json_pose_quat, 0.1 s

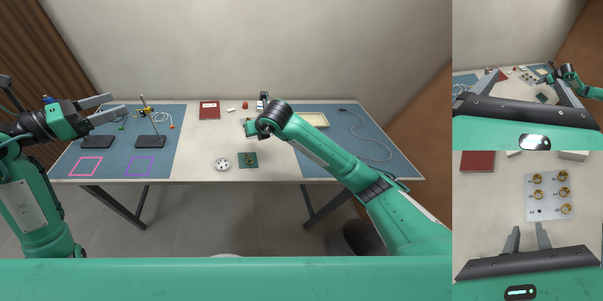R 616 -109 65, 54 15 -83, 28 -96 1, 31. L 483 271 293, 68 -73 -7, -71 -68 18, 110. Camera 131 0 534, 64 0 -77, -1 -100 0
{"right": {"position": [0.616, -0.109, 0.065], "rotation": [0.036, -0.946, -0.136, -0.293], "gripper": 0.031}, "left": {"position": [0.483, 0.271, 0.293], "rotation": [0.330, 0.694, -0.231, 0.596], "gripper": 0.110}}

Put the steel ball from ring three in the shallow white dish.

{"right": {"position": [0.649, -0.122, 0.055], "rotation": [0.030, -0.947, -0.120, -0.297], "gripper": 0.022}, "left": {"position": [0.483, 0.272, 0.293], "rotation": [0.329, 0.694, -0.232, 0.597]}}
